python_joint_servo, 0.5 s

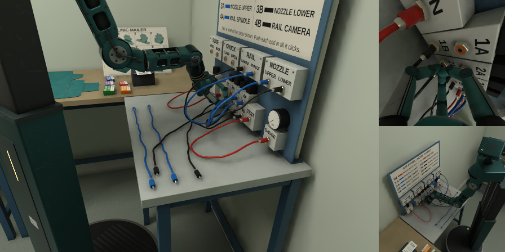R joints 30 12 79 15 -66 56, 504 -276 63, 38 -65 -66, -29 -76 58, 0, tips 0 -11 150, -1 -1 144, -11 6 151. Torso joints 828. Base. Camera -360 -697 444, 73 50 -46, 57 -82 2
arm.servo_j([0.519, 0.201, 1.386, 0.254, -1.151, 0.973])
arm.gripper.move(0.000)
arm.move_thumb(0.000, -0.011, 0.150)
arm.move_index(-0.001, -0.001, 0.144)
arm.move_middle(-0.011, 0.006, 0.151)
torso.move(0.828)
base.move(0.000, 0.000, 0.000)

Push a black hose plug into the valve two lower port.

arm.servo_j([0.519, 0.194, 1.391, 0.256, -1.136, 0.964])
arm.gripper.move(0.027)
arm.move_thumb(0.000, -0.023, 0.153)
arm.move_index(0.018, 0.011, 0.152)
arm.move_middle(-0.020, 0.011, 0.153)
